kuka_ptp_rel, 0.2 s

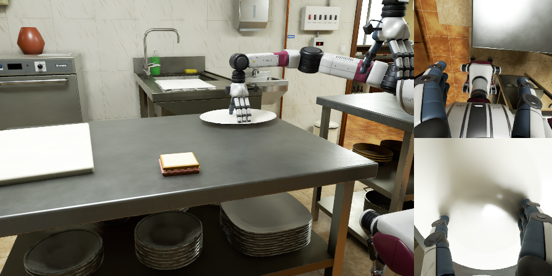R joints 131 51 61 50 108 87 85, 686 -543 374, 1 0 -100, 0 100 0, 126, tips 0 -75 145, 23 77 145, 0 77 146, -23 77 146. L joints 157 15 87 93 135 96 -10, 459 -1 610, 0 0 -100, 0 -100 0, 126, tips 0 76 145, 23 -74 147, 0 -74 147, -23 -74 147. Torso joints 99. Camera 1223 732 701, -28 -91 -30, -95 30 0

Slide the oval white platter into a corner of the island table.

R: PTP_REL {A1 -0.07, A2 -0.05, A3 0.01, A4 -0.23, A5 0.04, A6 0.01, A7 -0.17}
R: GRIP(119.0)
R: SET_index({index_x 0.0, index_y -1.7, index_z 0.1})
R: SET_middle({middle_x 0.0, middle_y -1.2, middle_z 0.3})
R: SET_ring({ring_x 0.0, ring_y -1.6, ring_z -0.7})
